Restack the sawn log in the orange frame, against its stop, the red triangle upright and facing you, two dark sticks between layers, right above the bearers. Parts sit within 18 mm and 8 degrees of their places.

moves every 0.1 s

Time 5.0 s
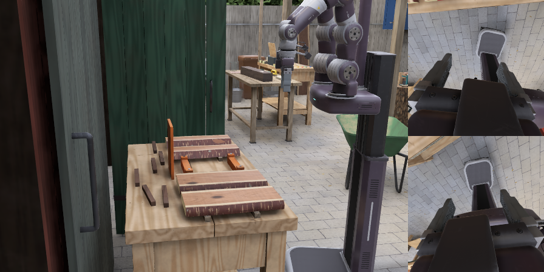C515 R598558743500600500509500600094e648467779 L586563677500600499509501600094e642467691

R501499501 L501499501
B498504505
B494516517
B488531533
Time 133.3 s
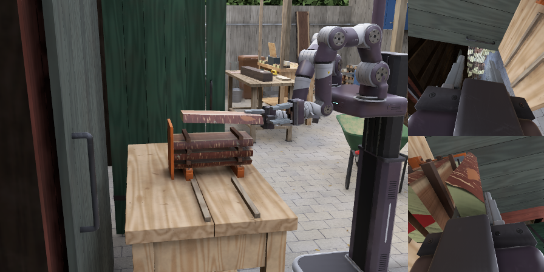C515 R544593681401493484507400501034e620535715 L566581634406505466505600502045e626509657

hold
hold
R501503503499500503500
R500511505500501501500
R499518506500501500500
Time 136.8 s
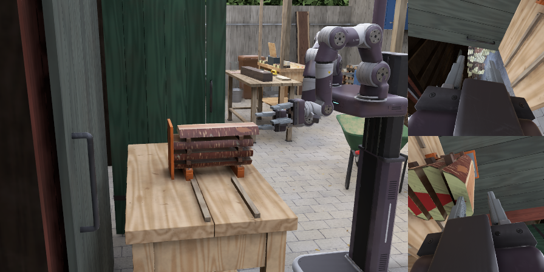C515 R556598684401500483500400500046e626534713 L566581634406505466505600502045e626509657

R478499498
R485500500
R493499500
hold
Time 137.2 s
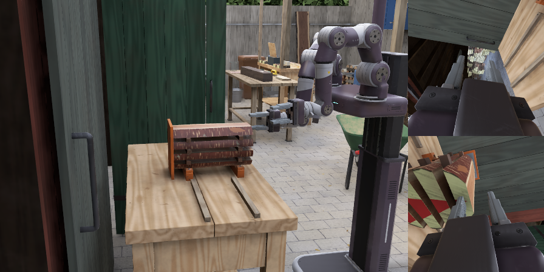C515 R550598684401500483500400500046e622535714 L566581634406505466505600502045e626509657

hold
hold
R514499504 L501499501499500500540
R528499507500500500540 L501499501499500500540
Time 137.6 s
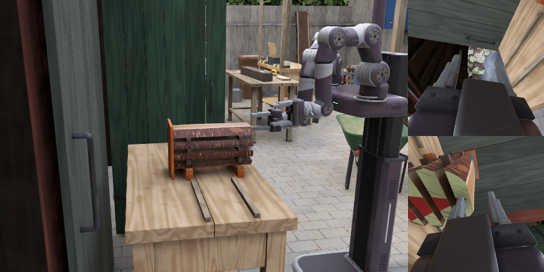C515 R553598684401500483500400500046e623534714 L566581634406505466505600502078e626509657

R540499509500500500540 L501498501500500500531
R545499509500500501540 L502498502
R544499509500500501512
R538499508
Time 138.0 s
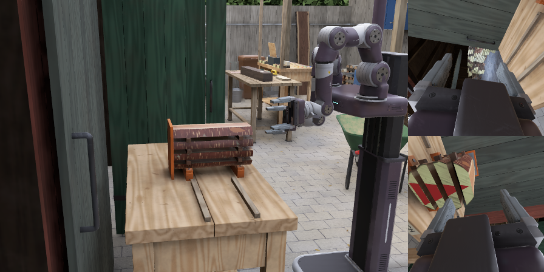C515 R571598687402500483500400500094e633532711 L566581634406505466505600502094e626509657

R527499507
R517500505
R509500503
hold
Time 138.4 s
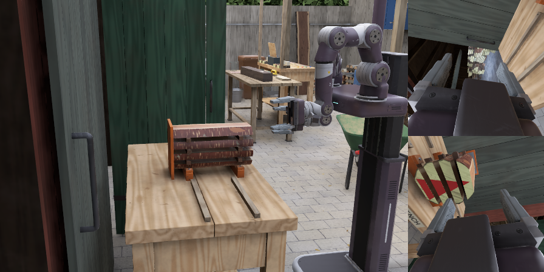C515 R577599688402500483500400500094e639531710 L566581634406505466505600502094e626509657

R501499502
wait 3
L500499502
L500498503
hold
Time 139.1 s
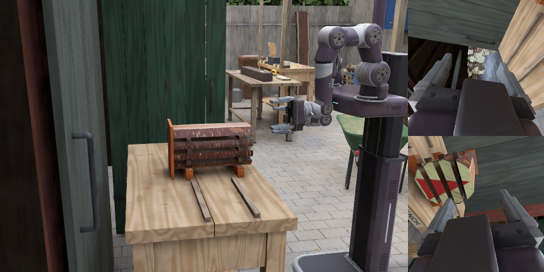C515 R577598688401500483500400500094e639531710 L566581635406505466505600502094e626509657

hold
hold
hold
hold
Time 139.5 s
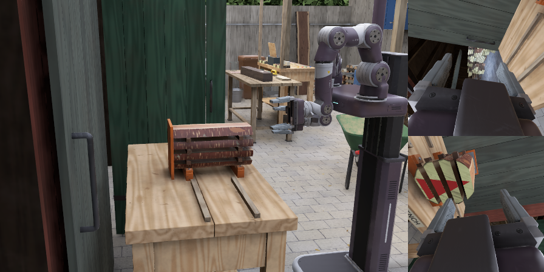C515 R577598688401500483500400500094e639531710 L566581635406505466505600502094e626509657

hold
L501499502
hold
hold
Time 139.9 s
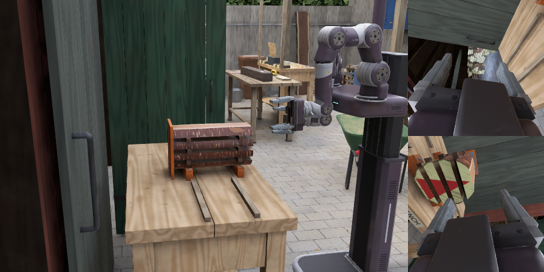C515 R577598688401500483500400500094e639531710 L566581635406505466505600502094e626509657

done
